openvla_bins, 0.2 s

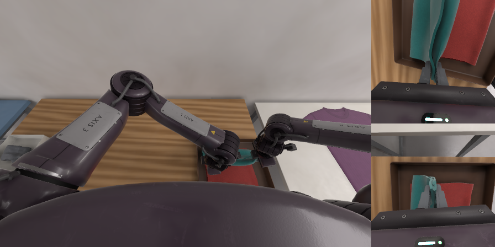R 360 169 607, 31 46 83, 10 86 -51, 10. L 116 180 600, 6 32 95, 7 94 -32, 10. Base. Head 0 57. Camera 716, 0 -54 -84

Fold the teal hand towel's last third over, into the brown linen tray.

129 158 135 128 132 124 12 130 158 135 119 125 130 12 128 128 128 128 128
